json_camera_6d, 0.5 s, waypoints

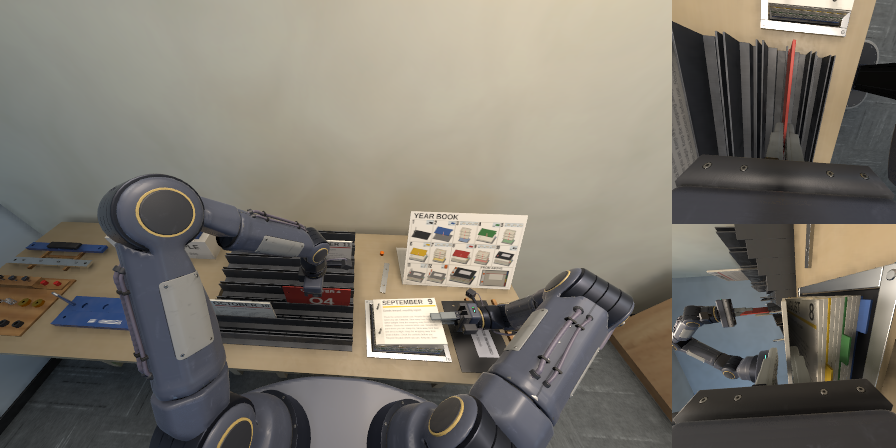R 315 304 721, -99 8 14, 16 71 69, 17. L -59 211 696, 0 71 70, -6 70 -71, 2. Base. Camera 1595, 0 -71 -70
{"right": {"position": [0.315, 0.304, 0.721], "rotation": [0.046, -0.703, 0.710, 0.158, 0.707, 0.689], "gripper": 0.017}, "left": {"position": [-0.059, 0.211, 0.696], "rotation": [0.998, 0.042, -0.040, -0.058, 0.700, -0.712], "gripper": 0.002}, "base": [0.000, 0.000, 0.000]}

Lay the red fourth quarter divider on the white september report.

{"right": {"position": [0.323, 0.305, 0.721], "rotation": [0.046, -0.703, 0.710, 0.152, 0.707, 0.691], "gripper": 0.037}, "left": {"position": [-0.059, 0.204, 0.690], "rotation": [0.998, 0.041, -0.041, -0.058, 0.701, -0.711], "gripper": 0.000}, "base": [0.001, 0.000, 0.000]}
